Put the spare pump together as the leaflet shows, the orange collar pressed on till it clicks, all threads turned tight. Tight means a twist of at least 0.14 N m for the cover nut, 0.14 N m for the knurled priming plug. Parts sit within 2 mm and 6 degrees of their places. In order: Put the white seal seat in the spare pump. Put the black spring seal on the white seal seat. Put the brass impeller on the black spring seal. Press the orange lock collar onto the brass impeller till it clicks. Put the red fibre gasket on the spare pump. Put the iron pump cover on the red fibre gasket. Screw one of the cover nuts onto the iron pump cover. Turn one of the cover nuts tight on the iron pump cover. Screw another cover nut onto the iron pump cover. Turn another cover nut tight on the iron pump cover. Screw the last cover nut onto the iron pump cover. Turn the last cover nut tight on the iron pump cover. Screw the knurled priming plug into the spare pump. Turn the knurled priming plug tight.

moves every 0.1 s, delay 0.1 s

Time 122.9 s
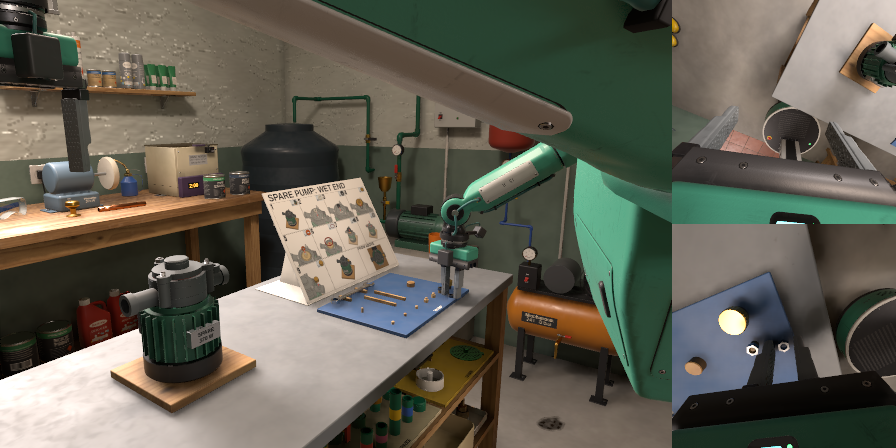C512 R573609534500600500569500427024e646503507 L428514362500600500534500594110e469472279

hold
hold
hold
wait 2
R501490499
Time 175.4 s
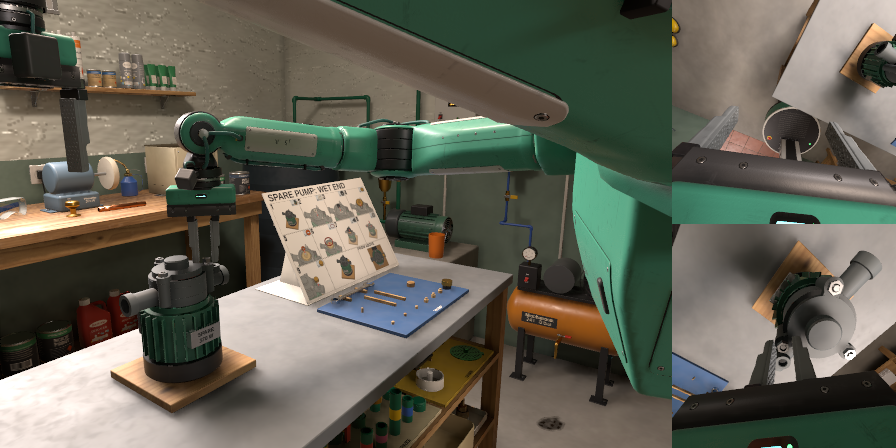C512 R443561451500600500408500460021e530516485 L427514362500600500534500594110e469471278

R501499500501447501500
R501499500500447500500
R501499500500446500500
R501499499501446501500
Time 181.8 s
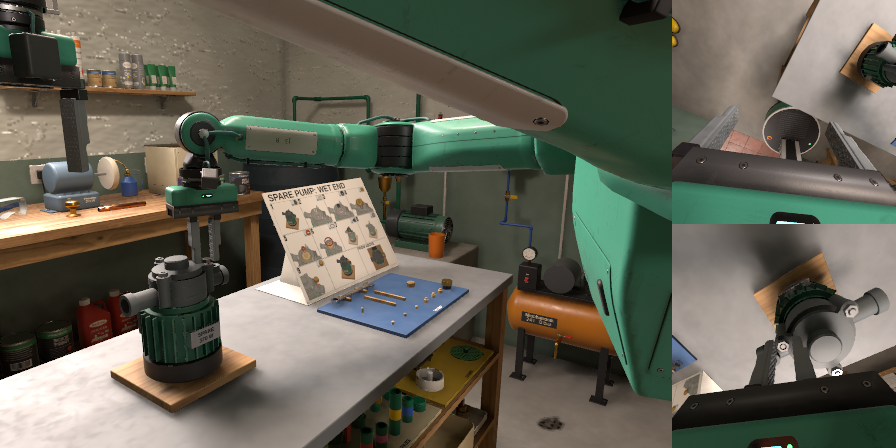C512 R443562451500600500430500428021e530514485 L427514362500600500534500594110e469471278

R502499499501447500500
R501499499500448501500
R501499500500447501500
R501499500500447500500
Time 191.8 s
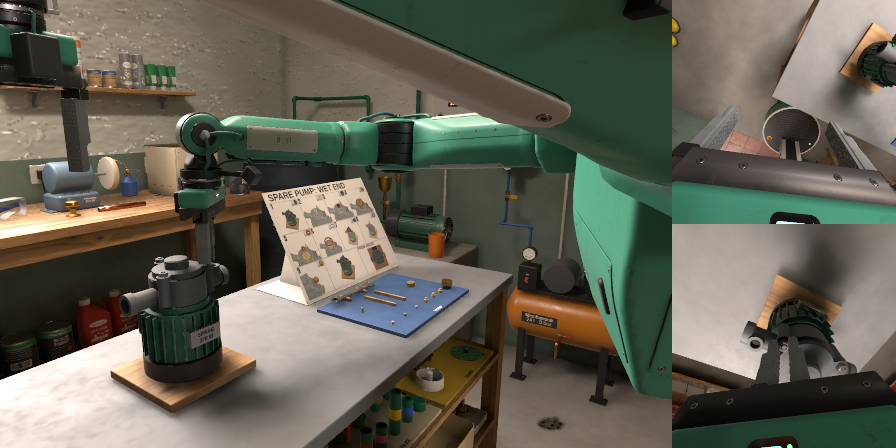C512 R444562451500600501478501403012e530513485 L428514362500600500534500594110e469471278

R500499500499553500500
R500499500499553500500
R500499500499553500500
R501499500499553500500
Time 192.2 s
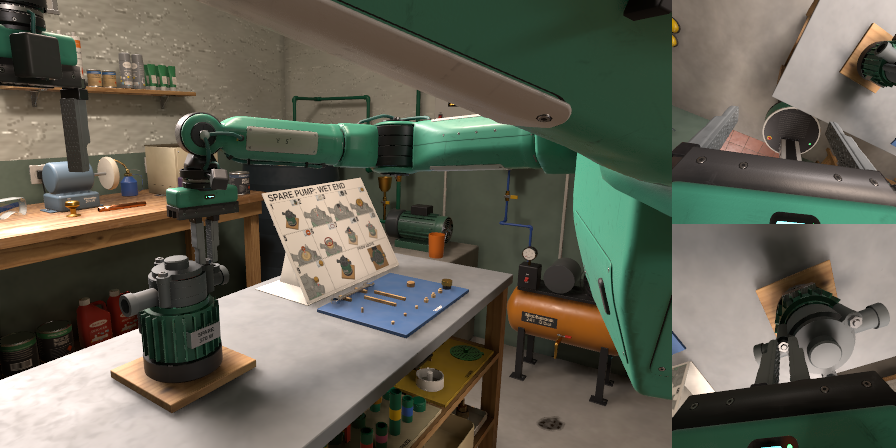C512 R444562451500600500414500449012e530515485 L428514362500600500534500594110e469471278

R501499500500553500500
R501499500500553500500
R501499500499553500500
R501499500499552500500
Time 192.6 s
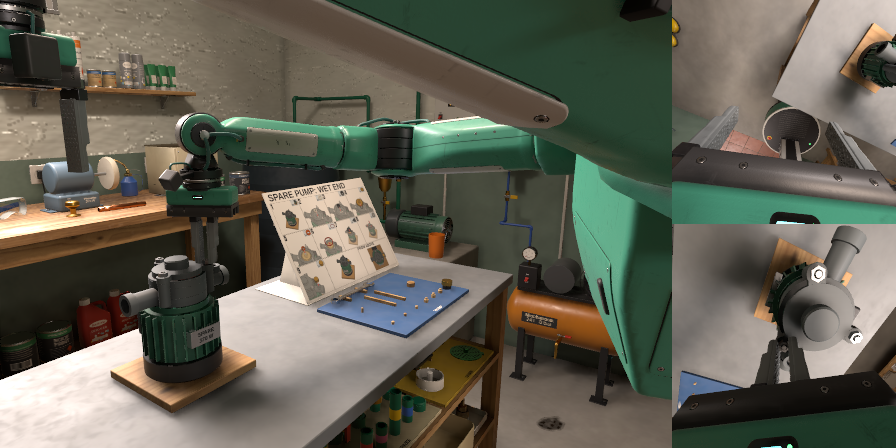C512 R444562451500600500404500527012e530516485 L427514362500600500534500594110e469471278

R501499500499549500500
R501499500500531500500
R501499500500511500500
hold
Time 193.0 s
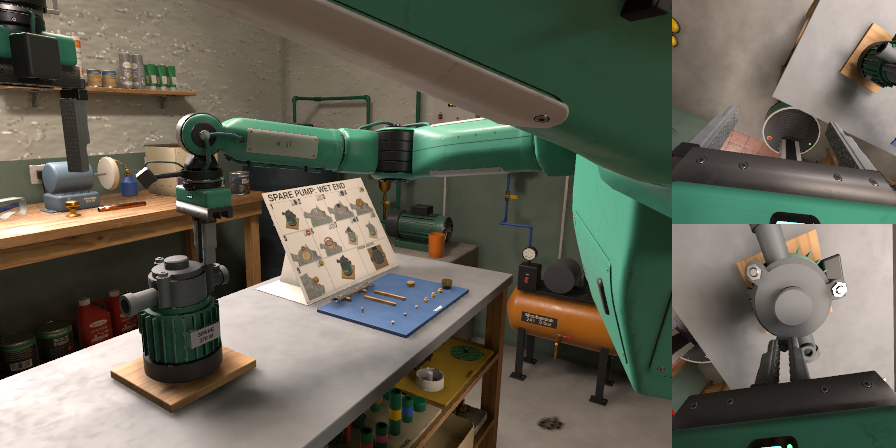C512 R444562451500600500433499574012e530517484 L427514362500600500534500594110e469471278

hold
R501499500500498500510
R501499500500493500509
R501499500500477500500
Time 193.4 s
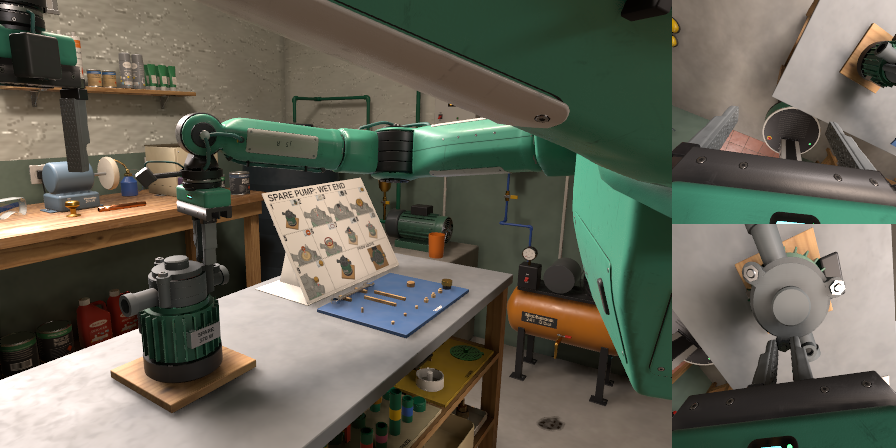C512 R443562451500600500431499573021e530517484 L427514362500600500534500594110e469471278

R502498499500460500500
R502498499501451501500
R501499500501448501500
R501499500500447500500
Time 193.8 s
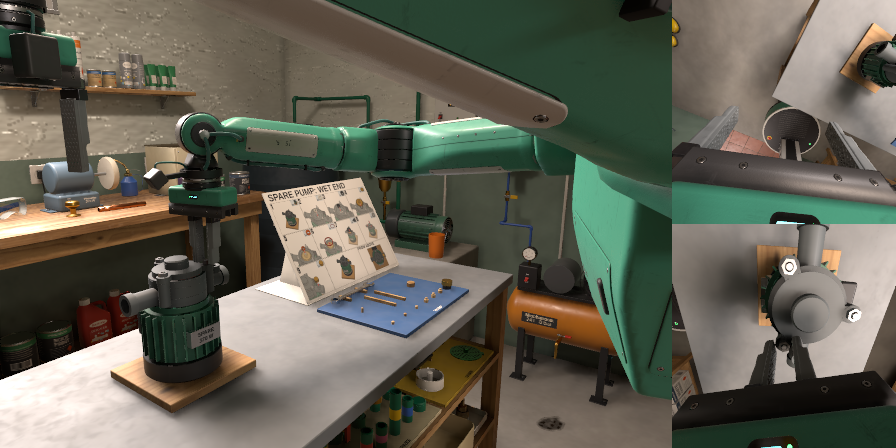C512 R444562451500600501402499520021e530516485 L427514362500600500534500594110e469471278

R501499500500447500500
R501499500501447501500
R501499500501447501500
R502499499500447501500
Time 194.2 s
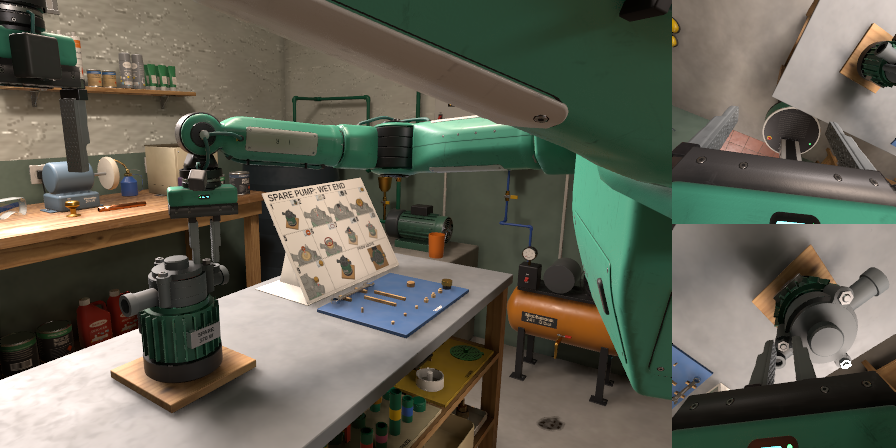C512 R443562451500600500417500444021e530514485 L427514362500600500534500594110e469471278

R501499499500447500500
R501499500501447500500
R501499500501447501500
R502499500500447501500
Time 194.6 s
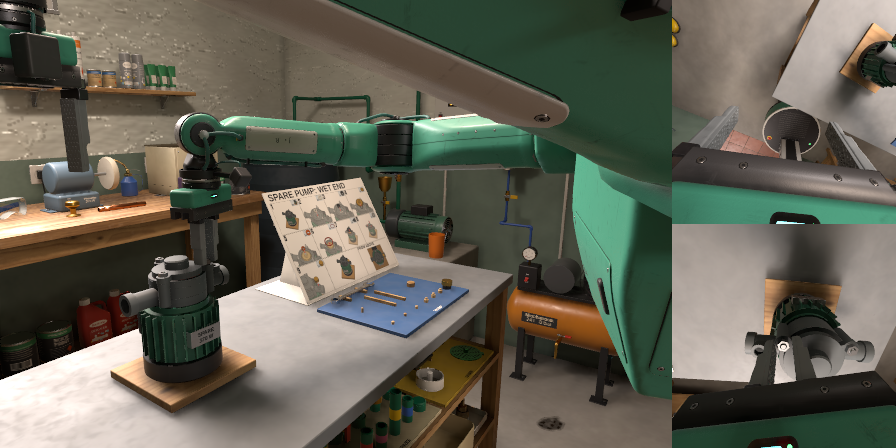C512 R443562451500600501483501402021e530513485 L427514362500600500534500594110e469471278

R502499500500447500500
R501499500500447500500
R501499499500447501500
R501499499501447501500
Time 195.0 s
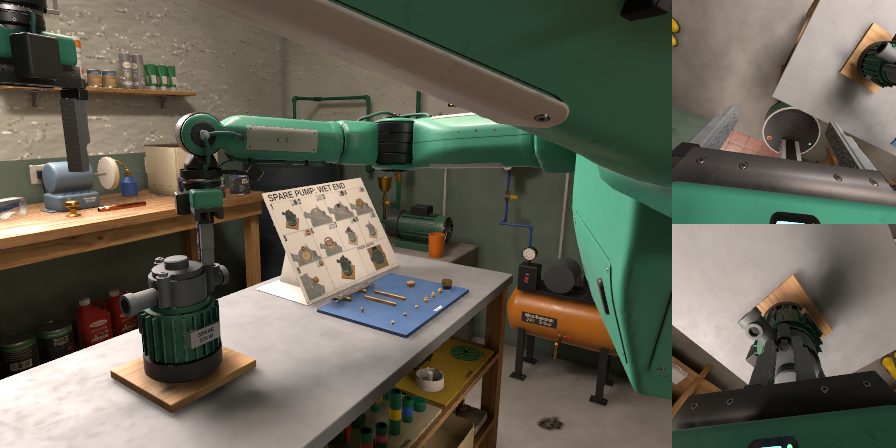C512 R444562451500600500567500426021e530512485 L427514362500600500534500594110e469471278

R501499500501447501500
R501498500500447500500
R502498500500447500500
R501499499500447501500
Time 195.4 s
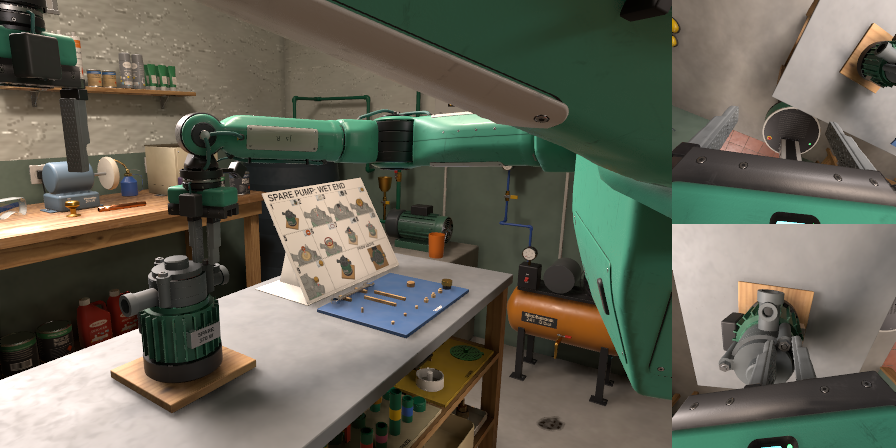C512 R443562451500600500599500487021e530511485 L427514362500600500534500594110e469471278

R501499500501448501500
R501499500501447500500
R501499500501446500500
R501499499500447500500
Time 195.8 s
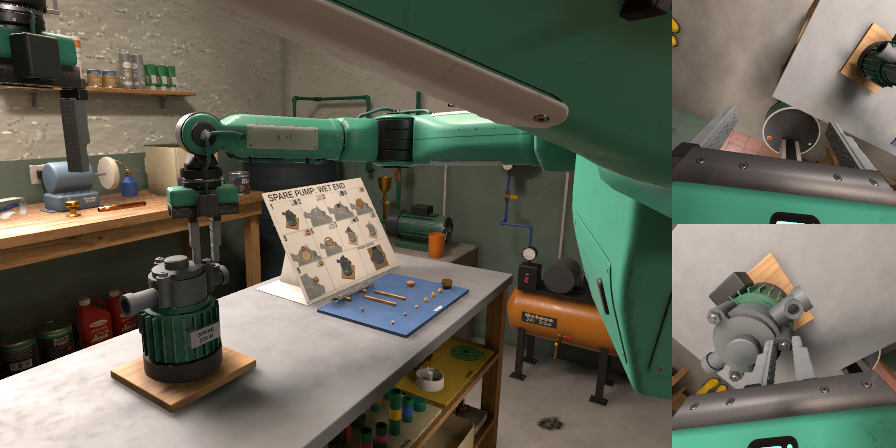C512 R443562451500600500578500563021e530510485 L427514362500600500534500594110e469471278

R502499499500451501500
R502499500500469501500
R501499500500489500479
R501499500500500500500
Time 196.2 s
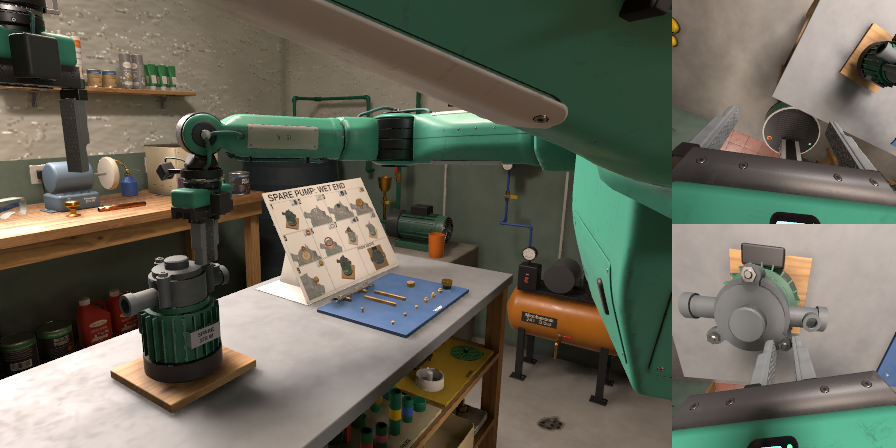C512 R444562451499600500531500595021e531510486 L427514362500600500534500594110e469471278

R501499499500507500500
R501499499500524500500
R501499499500541500500
R501499499500550499500
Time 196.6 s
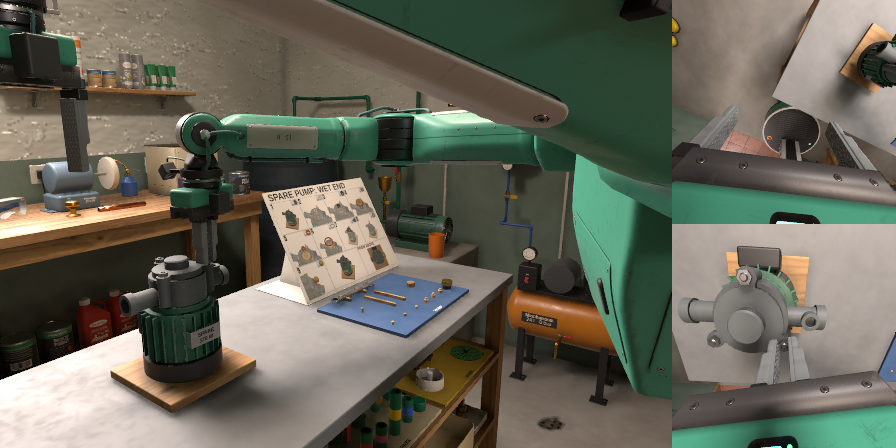C512 R444562451500600500554500584012e530510485 L427514362500600500534500594110e469471278

R501499499499553500500
R501499499499554500500
R501499499499554500500
R501499499499553500500
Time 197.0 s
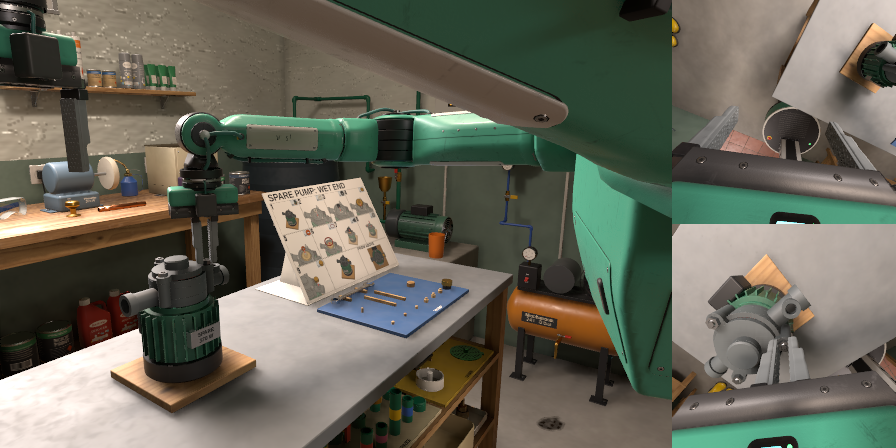C512 R444562452500600501598500520012e530511485 L427514362500600500534500594110e469471278

R501499499499553500500
R501499499499554500500
R501499499499553500500
R501499499499554500500
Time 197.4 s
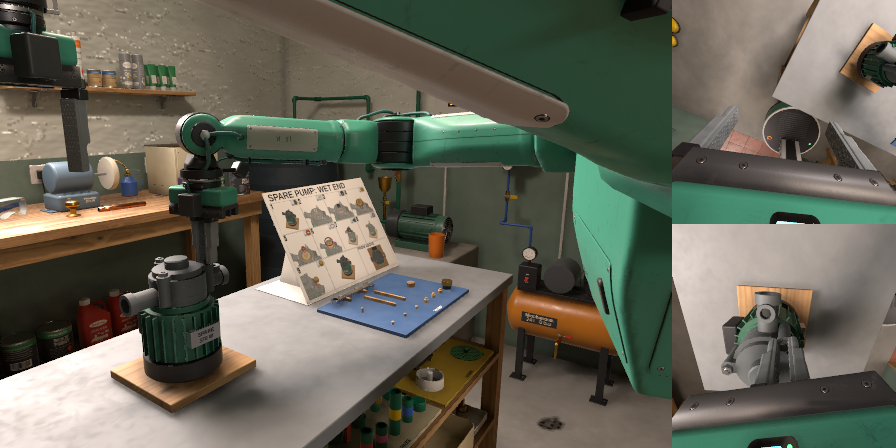C512 R444562451500600501582500443012e530512485 L427514362500600500534500594110e469471278

R501499499499554500500
R501499499499554500500
R500499499499554500500
R500499499499553500500
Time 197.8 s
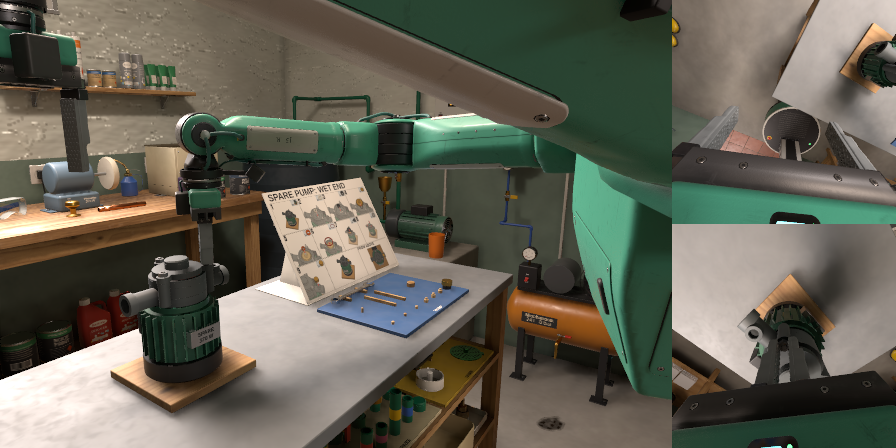C512 R444562451500600501515501401012e530513485 L427514362500600500534500594110e469471278

R500499499499554500500
R500499500499555500500
R500499500499554500500
R501499500499553500500
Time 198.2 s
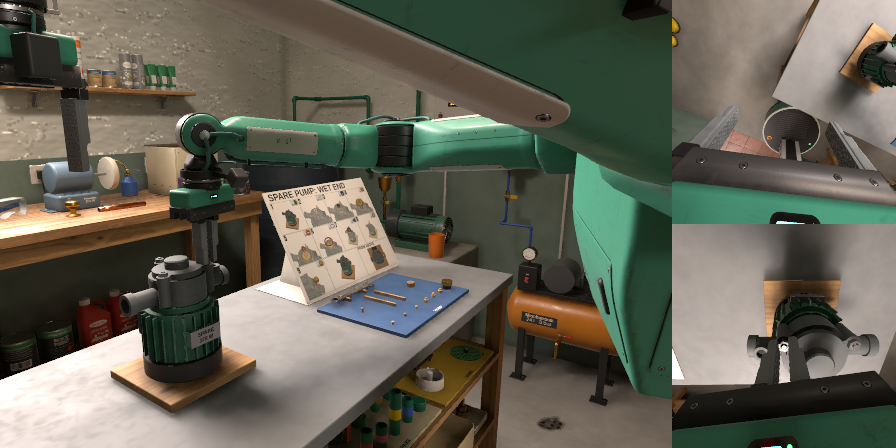C512 R444562451500600501438501422012e530515485 L428514362500600500534500594110e469471278

R501499500499552500500
R501499500499549500500
R501499500499543500500
R501499500500536500500
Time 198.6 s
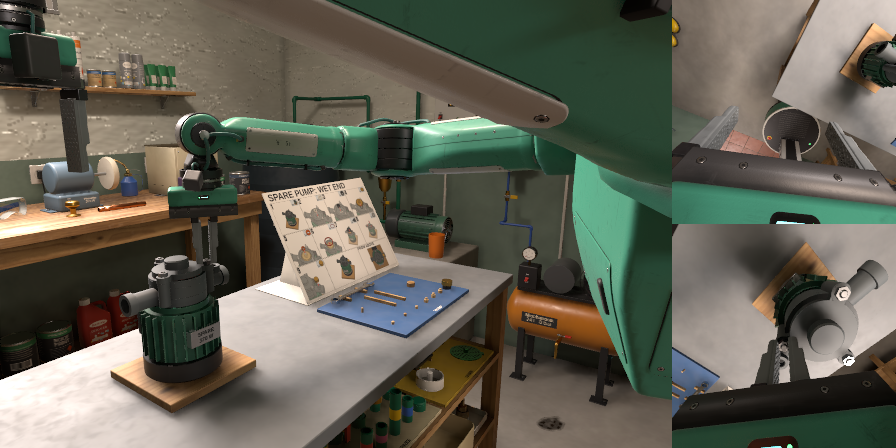C512 R444562451500600500401500485012e530516485 L427514362500600500534500594110e469471278

R501499500500529500500
R501499500500522500500
R501499500500516500500
R501499500500510500500
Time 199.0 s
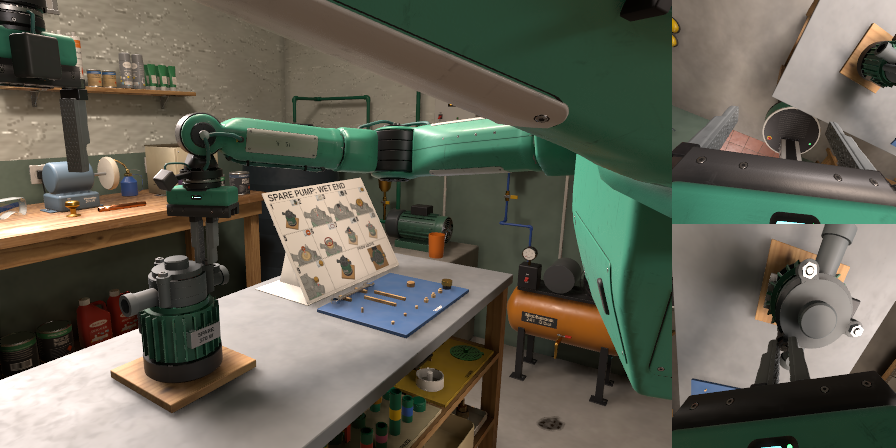C512 R444562451500600500403500523012e530517484 L427514362500600500534500594110e469471278

hold
hold
R501499500500502501510
R501499500500502501509
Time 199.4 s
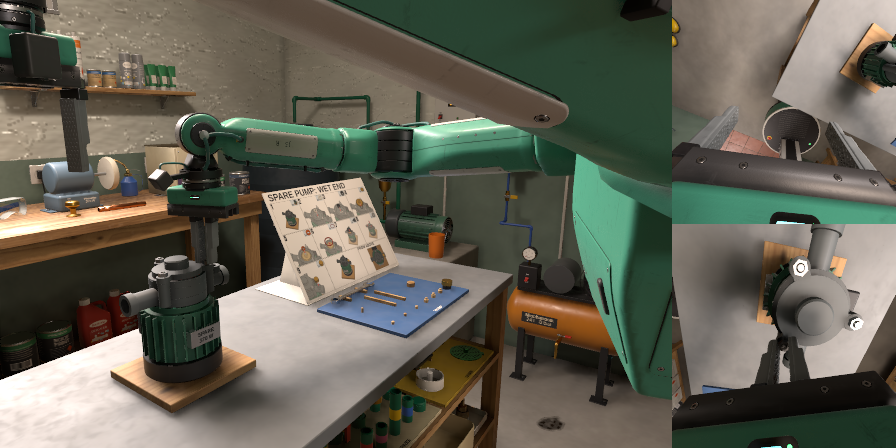C512 R444562451500600500404500528013e530517484 L427514362500600500534500594110e469471278

R501499500500501500500
hold
R501498499
R501491499
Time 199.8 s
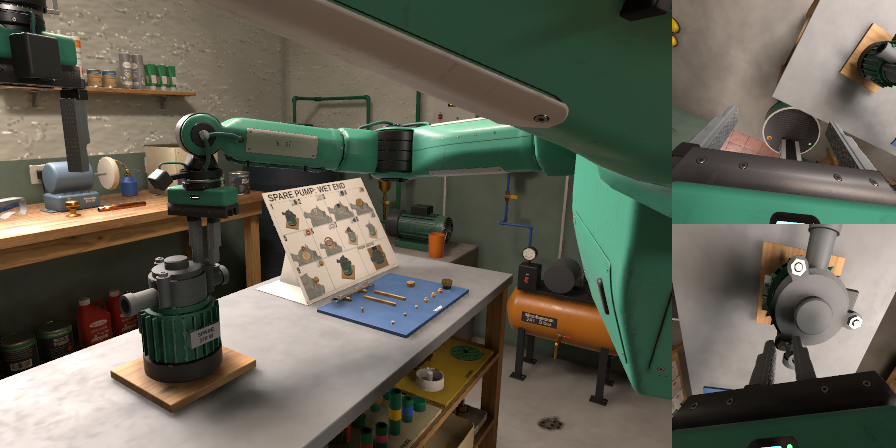C512 R443562451500600500404500529021e530517484 L427514362500600500534500594110e469471278

R503482501
R511474507
R520471514500498500500
R531481523500494500500
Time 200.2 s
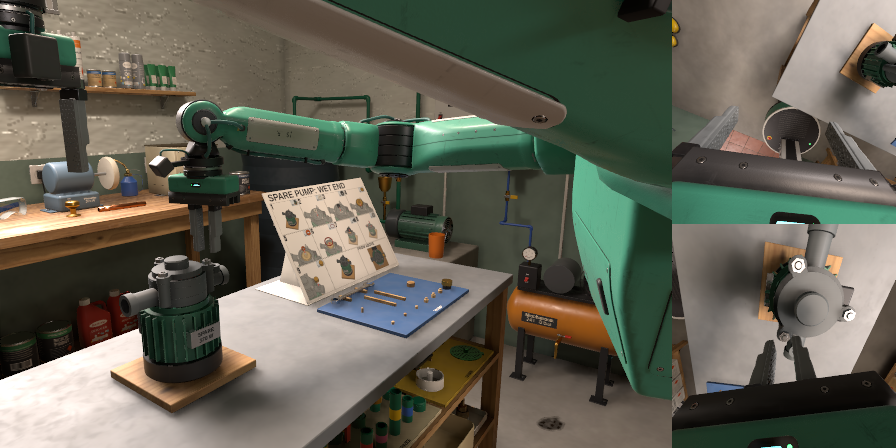C512 R446554453500600501404500529021e533513488 L427515362501600500534500594110e469471278

R540494530500489500500
R544503534500484500500
R544504533500481500517e541500529
R543505532500479500500
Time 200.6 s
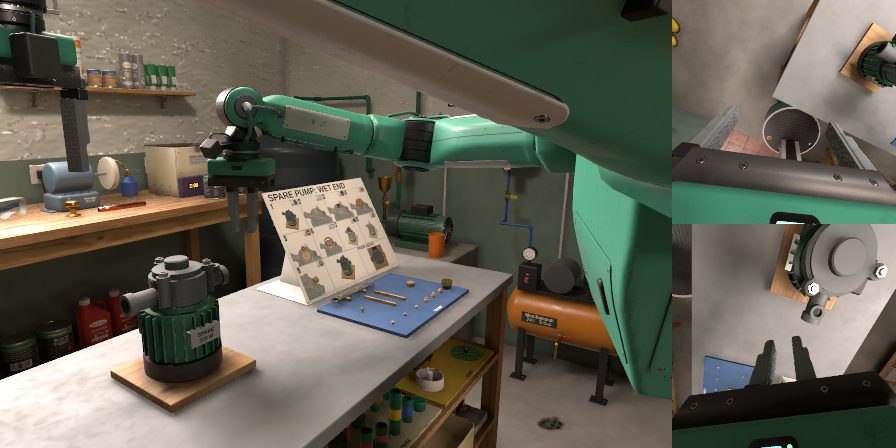C512 R463551466499600500401499510021e551513502 L428514362500600500534500594110e469471278

R543507532500478500500
R542509531500478500500
R541511530500479499500
R542513531500479499500
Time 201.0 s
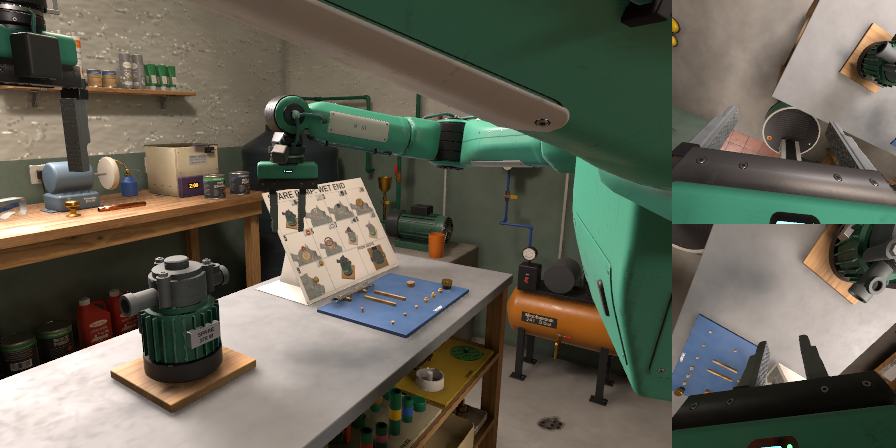C512 R481555480499600500403499477038e571514511 L428514362500600500534500594110e469471278

R541516531500479500500
R540516530501479500500
R541516530501478500500
R541516530500478500500
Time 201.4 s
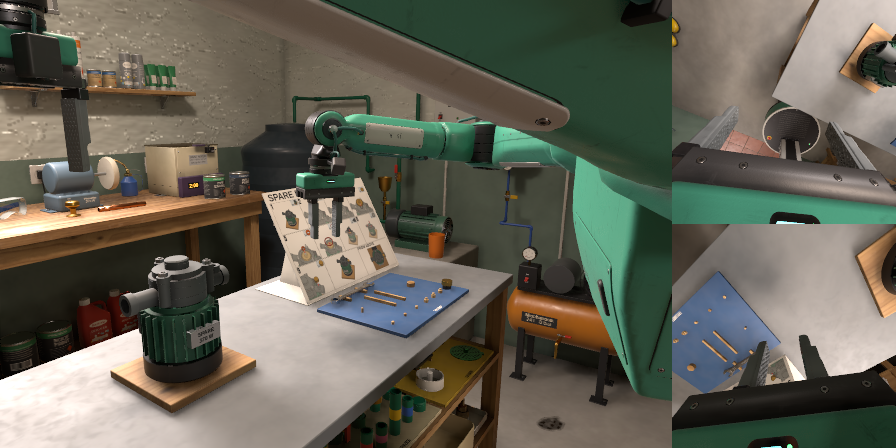C512 R499562494499600500415500447038e593515516 L428514362500600500534500594110e469471279

R540516529500479500500
R540517529501479500500
R540517530501478500500
R540516530500478500500
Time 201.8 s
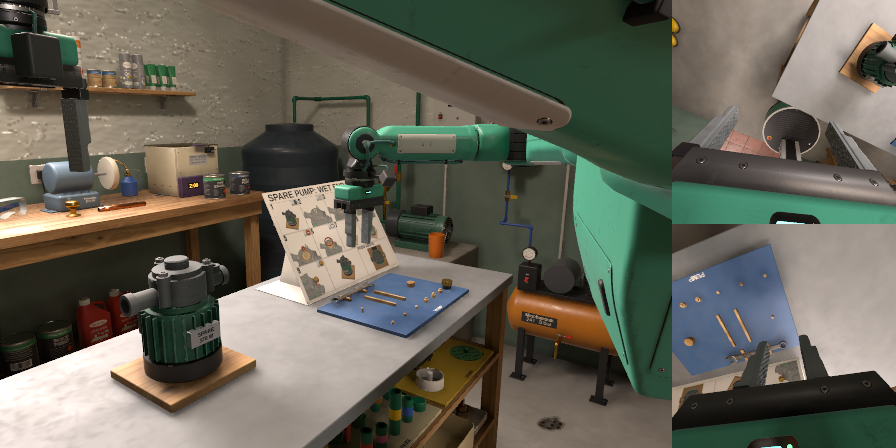C512 R517570507499600500437500423038e612512516 L428514362500600500534500594110e469471279

R540516530500479500500
R540516530501479500500
R540516529501478501500
R540516529500478501500
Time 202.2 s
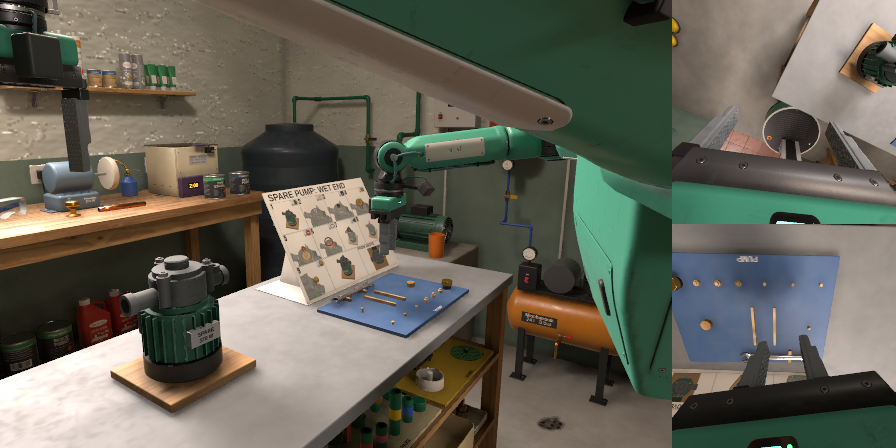C512 R535578520499600500465500406038e629508513 L428514362500600500534500594110e469471279

R541516530500479500500
R539516529501479500500
R539516529501479500500
R540516529501479500500
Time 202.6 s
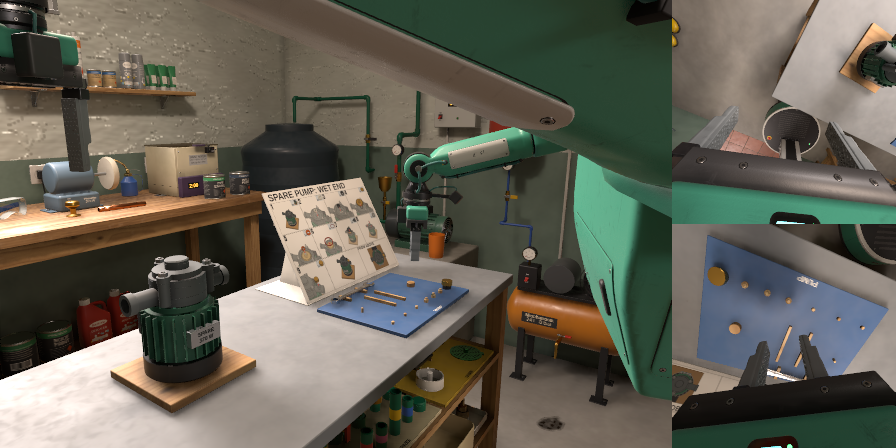C512 R552586533499600499497499400038e640503509 L428514362500600500534500594110e469471279

R540516530501478500500
R536518527501479500500e511498496
R531520523501481500500
R521517516501486500500
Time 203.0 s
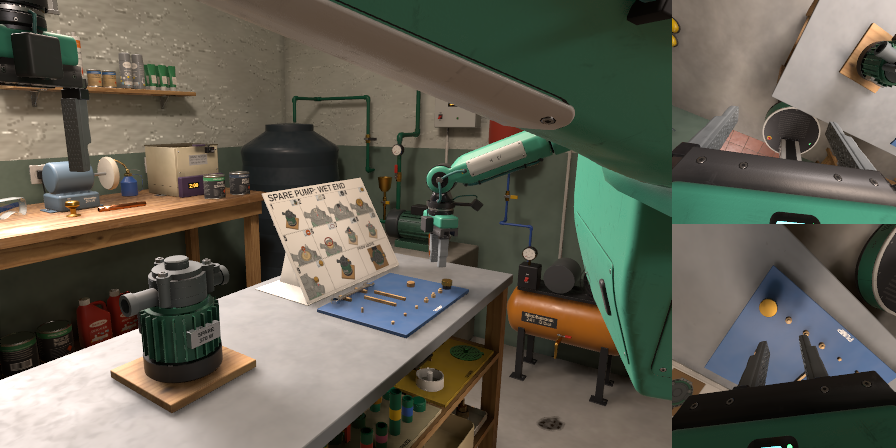C512 R569594546499600500529500404038e645500507 L428514362500600500534500594110e469471279

R514513508500491500500
R506506502
hold
hold
